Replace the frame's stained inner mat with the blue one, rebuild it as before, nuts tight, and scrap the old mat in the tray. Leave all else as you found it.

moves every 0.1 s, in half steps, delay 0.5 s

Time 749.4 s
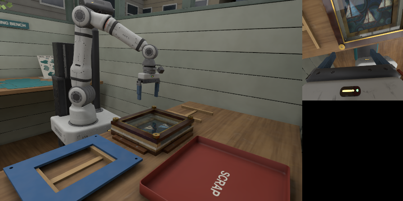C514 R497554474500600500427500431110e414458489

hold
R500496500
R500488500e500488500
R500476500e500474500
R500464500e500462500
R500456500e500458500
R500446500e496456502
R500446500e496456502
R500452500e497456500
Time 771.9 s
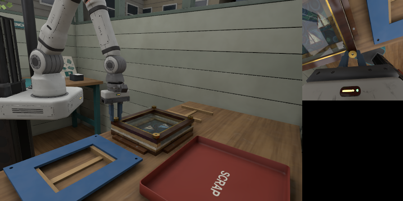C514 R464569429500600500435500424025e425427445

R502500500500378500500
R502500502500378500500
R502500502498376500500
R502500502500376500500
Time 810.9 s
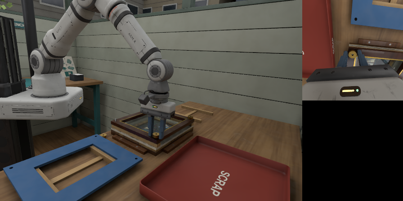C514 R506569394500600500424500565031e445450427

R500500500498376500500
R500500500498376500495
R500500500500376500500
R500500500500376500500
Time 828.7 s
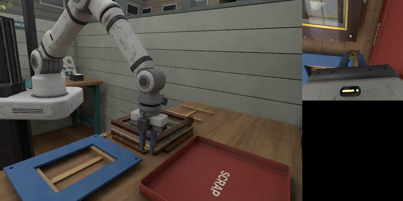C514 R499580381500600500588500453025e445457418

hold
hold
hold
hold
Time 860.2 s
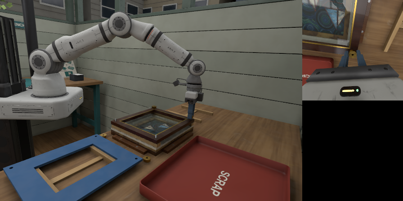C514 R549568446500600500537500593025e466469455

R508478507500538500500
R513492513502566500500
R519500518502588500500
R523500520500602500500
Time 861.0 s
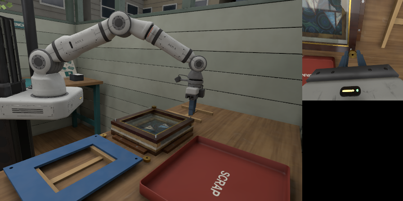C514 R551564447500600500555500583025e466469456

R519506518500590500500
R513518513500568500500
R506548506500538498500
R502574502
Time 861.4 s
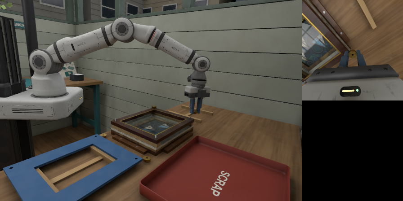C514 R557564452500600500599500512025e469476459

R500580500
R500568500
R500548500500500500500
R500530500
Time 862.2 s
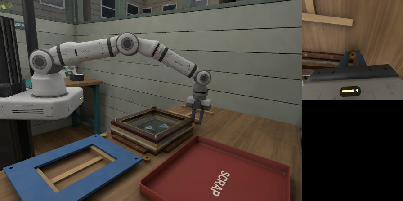C514 R560583456500600500588500453025e474491460

hold
hold
hold
R500472500
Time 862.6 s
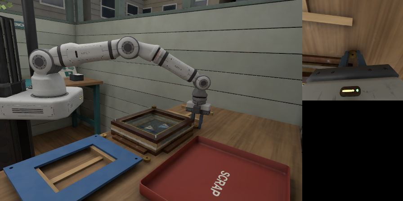C514 R560585456500600500588500453025e474492460

R500442500
R500408500
R498396500500502500500
R494404502500512500500
R485430507500528500500
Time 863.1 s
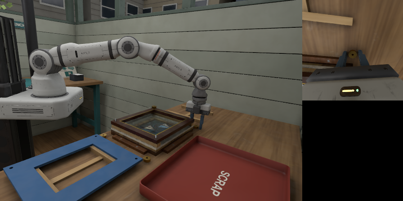C514 R560585456500600500588500453036e474492460

R473464514500556500500
R460488519502584500500
R452498522502600500500
R448500524502608502500
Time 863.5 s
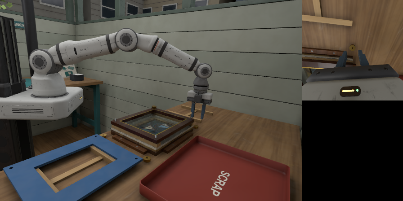C514 R560566456500600500588500452036e470480460

R446502526500610502500
R446502524500612500500
R446500524500612500500
R446500524502612500500
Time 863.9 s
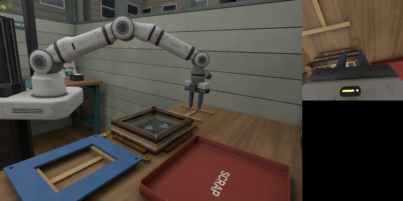C514 R554560458501600500556500417036e465468462

R446502526502612500500
R446502524502612500500
R448502524500612502500
R448502524500612502500
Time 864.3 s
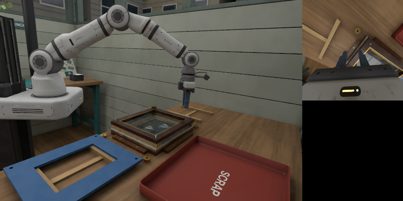C514 R542560464500600500480500402036e459457465

R448502526502612500500
R446500526502612500500
R446500524500612500500
R448502524500612500500
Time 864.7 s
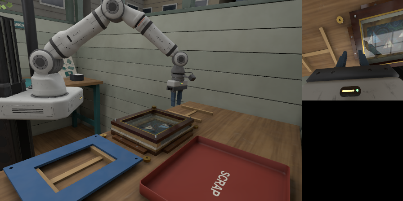C514 R533560468500600500421500439036e455451466

R448502524500610500500
R450500524502606500500
R458502521502586500500
R471500514500562500500
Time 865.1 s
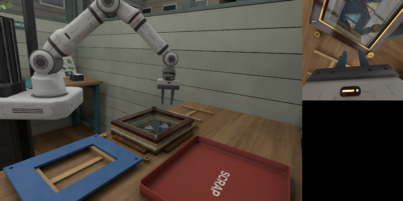C514 R521561473500600500401500515036e449444469

R484500505500534502500
R494500502
R500500500500502500500
hold
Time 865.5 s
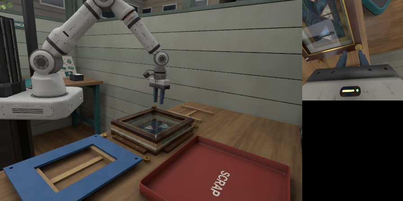C514 R509561479501600500448500586036e442438472

hold
R500516500
R500534502
R500538502
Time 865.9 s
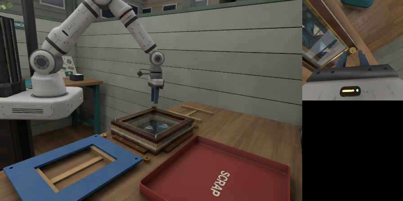C514 R506562480500600500468500595036e441437473

R500532500
R500518500500500500500
R500506500
hold
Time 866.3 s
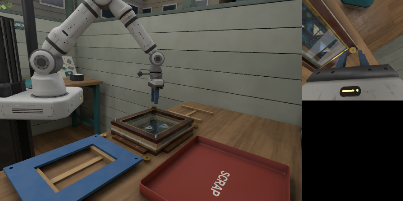C514 R507562480500600500468500595036e442438473

hold
hold
R500500500500500500482
hold
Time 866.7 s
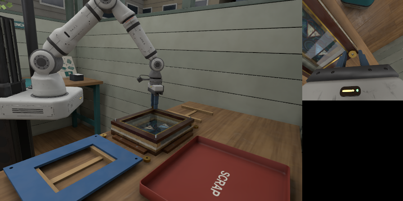C514 R507569481500600500468500595036e445441473

hold
hold
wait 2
R500500500500492500493
R500500500500454500500
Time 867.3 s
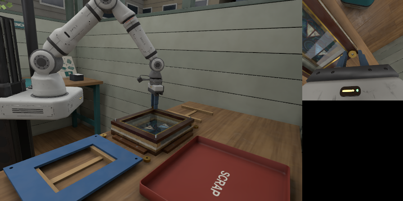C514 R507569481500600500468500595030e445441473

R500498500500412500504
R498498500500390500500
R498498500500384500500
R500498500498384500500
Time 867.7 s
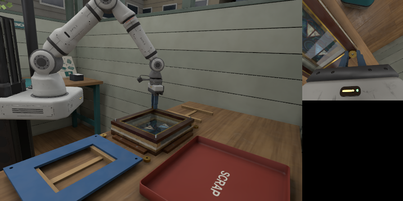C514 R507569481500600500466500594024e445441473

R500498498498384500500
R500498498500384500500
R500498498500384500500
R502498498500384500500
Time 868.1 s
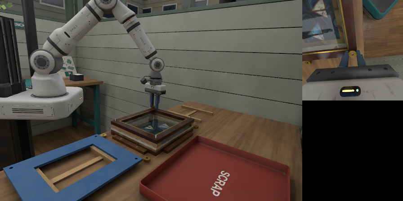C514 R507569481500600500418500557023e445441473

R502498498500384500500
R502498498500384498500
R502498498500384498500
R502498500498386498500
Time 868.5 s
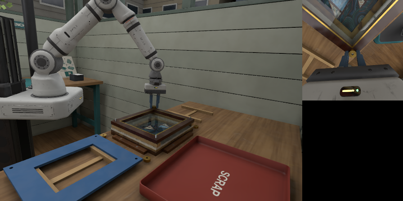C514 R506569481500600500406500467023e445441473

R502498500498386498500
R504498500500384498500
R504498500500384500500
R504498502500384500504
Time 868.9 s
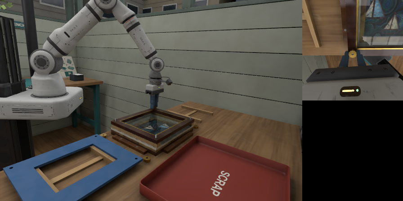C514 R506569481499600500452500412023e445441473

R502498502500384500500
R502498502500384498500
R502498502500384498500
R502498502500384498500
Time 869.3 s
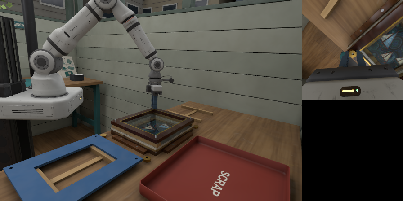C514 R506569480500600500533500406023e445441473

R500498502500384498500
R500498504500384498500
R500498504500384500500
R500498502500384500500
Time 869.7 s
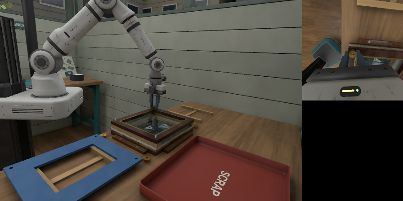C514 R507569480500600500592500461023e445441473

R500498502500384500500
R498498502500386500500
R498498502500392500500
R498498502500430500500
